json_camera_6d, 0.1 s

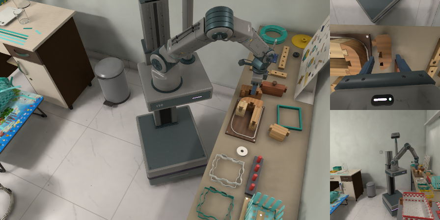R 456 -116 1359, 7 62 78, 31 -76 57, 63. Base. Camera 1104, -6 -61 -79
{"arm": {"position": [0.456, -0.116, 1.359], "rotation": [-0.949, -0.202, 0.242, 0.308, -0.760, 0.572], "gripper": 0.063}, "base": [0.000, 0.000, 0.000]}

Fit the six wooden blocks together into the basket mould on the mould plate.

{"arm": {"position": [0.457, -0.102, 1.378], "rotation": [-0.949, -0.202, 0.244, 0.309, -0.760, 0.572], "gripper": 0.063}, "base": [0.000, 0.000, 0.000]}
